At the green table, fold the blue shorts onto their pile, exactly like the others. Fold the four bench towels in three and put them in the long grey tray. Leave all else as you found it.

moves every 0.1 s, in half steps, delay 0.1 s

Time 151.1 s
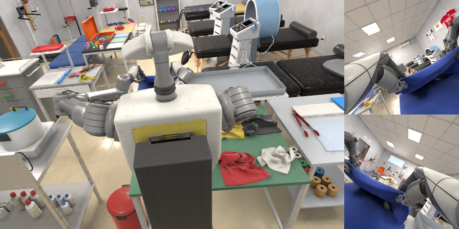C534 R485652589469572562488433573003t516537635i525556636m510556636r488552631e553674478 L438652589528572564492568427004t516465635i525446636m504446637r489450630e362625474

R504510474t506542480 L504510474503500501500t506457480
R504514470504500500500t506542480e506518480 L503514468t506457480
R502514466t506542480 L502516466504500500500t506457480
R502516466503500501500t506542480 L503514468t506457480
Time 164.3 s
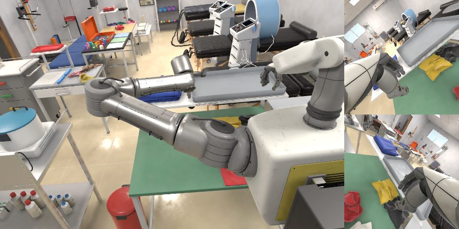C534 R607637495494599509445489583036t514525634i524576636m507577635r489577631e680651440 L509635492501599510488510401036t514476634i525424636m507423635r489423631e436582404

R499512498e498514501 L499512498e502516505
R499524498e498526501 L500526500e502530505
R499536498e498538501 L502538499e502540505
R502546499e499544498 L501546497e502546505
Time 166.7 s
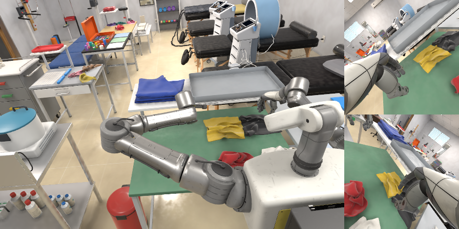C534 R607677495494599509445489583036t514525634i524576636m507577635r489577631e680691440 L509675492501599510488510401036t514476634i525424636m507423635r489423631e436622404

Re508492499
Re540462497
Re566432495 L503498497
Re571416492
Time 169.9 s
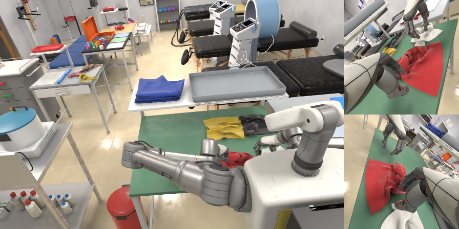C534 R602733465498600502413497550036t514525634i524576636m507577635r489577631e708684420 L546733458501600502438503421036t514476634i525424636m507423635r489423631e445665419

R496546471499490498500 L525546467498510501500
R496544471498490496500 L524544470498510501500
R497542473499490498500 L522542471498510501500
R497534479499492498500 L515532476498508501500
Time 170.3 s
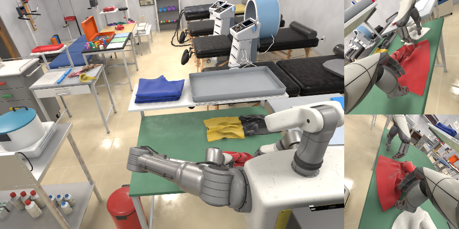C534 R601742459500600501410499543036t514525634i524576636m507577635r489577631e707689417 L552743451501600501433501426036t514476634i525424636m507423635r489423631e449674420

R498522486 L510520483498506501500
R499510492500498500500 L504510489
hold
hold
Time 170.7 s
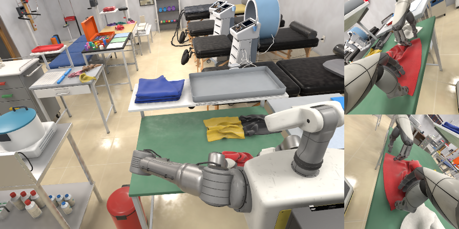C534 R601747456500600500408500540036t514525634i524576636m507577635r489577631e707691416 L553747448500600500430500429036t514476634i525424636m507423635r489423631e450676420

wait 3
R499496498
hold
R499498498
hold
hold
R499502498 L502502499
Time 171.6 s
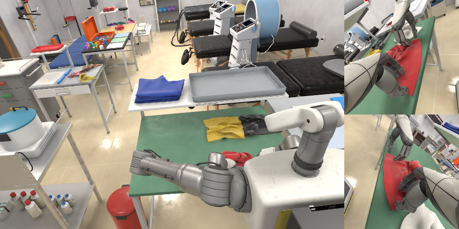C534 R601747456500600500408500540036t514525634i524576636m507577635r489577631e707691416 L553747448500600500430500429036t514476634i525424636m507423635r489423631e450676420

R499506498 L502506499
R499510498 L499510498
R499512498 L499512498
R499514498 L499514498
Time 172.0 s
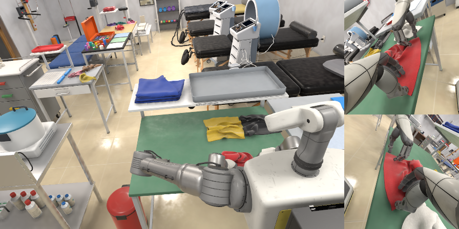C534 R601749456500600500408500540036t514525634i524576636m507577635r489577631e706692416 L554749448500600500430500429036t514476634i525424636m507423635r489423631e450678419

R501514497 L499514498e505504502
R501512497 L499512498
R501508497 L499508498
R502508499i501500499 L499506498
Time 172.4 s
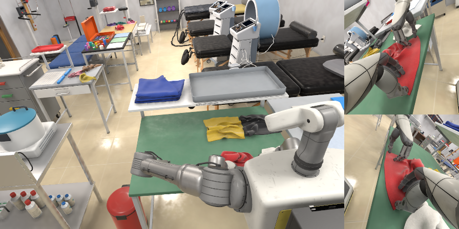C534 R601751456499600501408499540036t514525634i524576636m506576635r489577631e706693415 L554751448500600500430500429036t514476634i525424636m506423635r489423631e450679419

hold
Lt500499500
Ri500501500 L499506498
R499506498t500502500m500499501r500498500 Lt500498500i500502499m500501500r500502500
R497506499t501505500i500497501m500496501r500495500 L500506500t501495500i500505500m500504500r500505500
R496506500m500496500 L503506501r500505500
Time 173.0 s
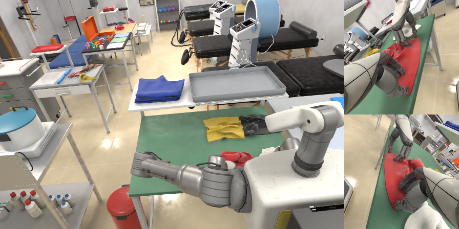C534 R600751457499600501408499540033t514526634i525575635m507575635r489575631e706693415 L554751449500600500430500429033t514474634i525426635m506425635r489425631e451679419

R496506500t501505500i500497501m500495500r500495500 L503506503t501496500i500504500m500504500r500505500
R496508500t501504500i500495500m500495500r500495500 L503506503t501496500i500505500m500504500r500505500
R496508500t501504500i500495500m500496500r500495500 L503506503i500504500m500504501r500505500
R496506502t501504500i500495500m500496500r500495500 L503506503t501496500i500504500m500503501r500505500
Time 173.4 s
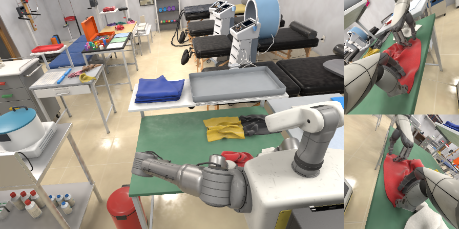C534 R599751457499600501408499540022t515530634i525569635m506569635r489568631e705694416 L555751450500600500430500429023t515470634i525431635m506431635r489432631e452679421

R496506502t501504500i500495500m500496500r500495500 L503506503t501496500i500505500m500504500r500505500
R496508502499500498500t501505500i500495500m500496500r500495500 Lt501496500m500504500r500505500
R496508500t501505500i500495500m500496500r500495500 L503506501t501496500i500504500m500504500r500505500
R497506499t501505500i500495500m500496501r500495500 L503506503t501496500i500505500m500504501r500505500
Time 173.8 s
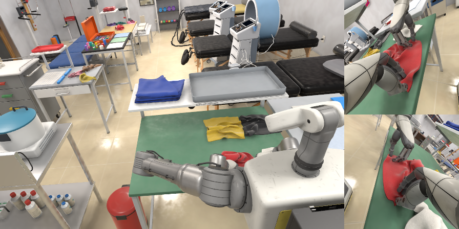C534 R598751458500600500408500540012t516535634i525563635m506563635r489562631e703694417 L556751450500600500430500429014t516466634i524437635m506436635r489438632e452679421

R498508501t501505500i500495500m500496501r500495500 L503506503t501495500m500504501r500505500
R496508502t501505500i500495500m500496500r500495500 L503506503t501495500i500504500m500504500r500506500
R496508500t501506500i500495500m500495500r500495500 L503506503t501495500i500504500m500504500r500506500
R496508500t500502499i500494500m500495500r500495500 L503506503t501495500i500504500m500504500r500505500
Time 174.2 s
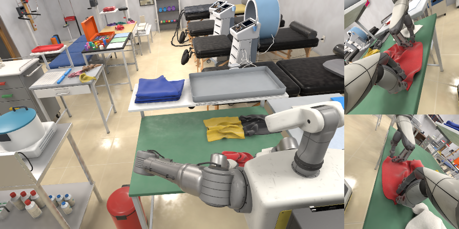C534 R597751458500600500408500540006t516536636i525558636m506558635r489555632e702695418 L557751451500600500430500429005t516463635i524443635m506442635r489445632e453679422

Ri500494499m500495500r500496500 Lt501493499i500504500m500504500
Ri500495499m500494500 Lt500498499i500504499m500504500
Rt502512497i499496499m500498499 Li500505499m500505500
Rt503526492i497490496m499496497 Lm500505500
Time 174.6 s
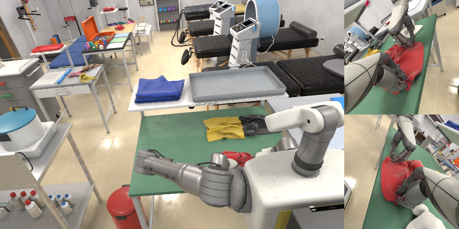C534 R596751458500600500408500540003t516535635i525553635m507554636r489551632e702695418 L557751452500600500430500429002t516464635i525446635m506445635r489448632e454679423

Rt505539484i495483492m499492495 Lt502482495i498506497m500502498
Rt505541481i495481490m499489494 Lt504468488i497512494m499505496
Rt505540481 Lt506458480i495518490m499509494
Rt505540481i495480490 Lt505460481
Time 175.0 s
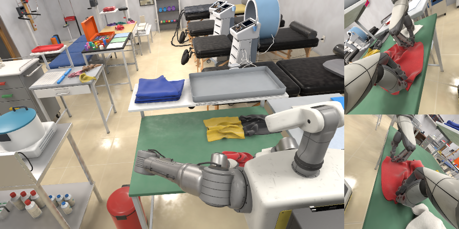C534 R597751458500600500408500540000t516538635i524553635m505555635r489551632e702695418 L557751452500600500430500429000t517462635i526447635m506445635r489448632e454679423

Rt505540481 Lt505461481i494518491
Rt505540481 Lt505461482
Rt505540481m500488494 Lt505461481
R500502500t505540481 L499500498t505461481i494520490
R500496500t505540481 L499494498t505461481
R502486499t505540481 L500486500t505462481
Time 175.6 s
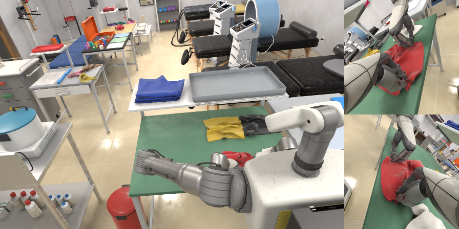C534 R597750458500600500408500540000t517539635i525553635m505556636r489551632e702695419 L557750452500600500430500429000t517460635i526446635m506444635r489448632e453679423

R501476497t505539481 L499476498t505462481
R499470498497508503500t504533482 L497470499498496496500t505462481
R500468500494514505500t504533482i494481490m501487493 L496468502495490494500t505463481
R500468504492520506500t504533483 L495466504494486492500t505463481
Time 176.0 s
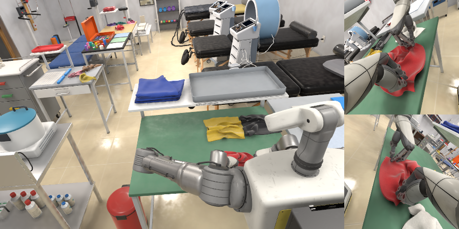C534 R597745458498600498411499545000t518546633i525552635m506556636r489551632e703693419 L557745452503600498432500426000t517459634i526446635m506445635r489448632e452676423

R500466509490522507500t504533483 L495466509493484490500t505463481
R500464509491524509500t504533483 L492466512493484490500t505463481
R500464509491524509500t504533482m497485492 L491464515493484490500t505463481e488472499
R499464512490524507500t504533482 L490462517493484490500t505463481
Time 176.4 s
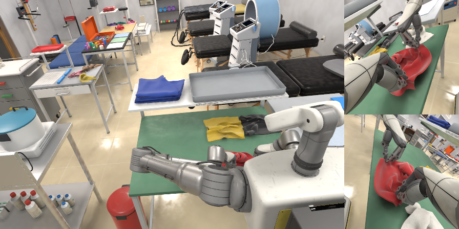C534 R596737460491599491420498560000t518547633i526552635m508557637r489551632e704693418 L555738454510599494442501419000t517459634i526446635m506445635r489448632e449672421

R499462513490524507500t504533483 L491460519493484490500t505463481
R499458513490524507500t504533483 L489460520493484490500t505463481
R498456514491524509500t504533483 L488458518493484490500t505463481
R498456514491522509500t504533482 L489456516493484490500t505463481
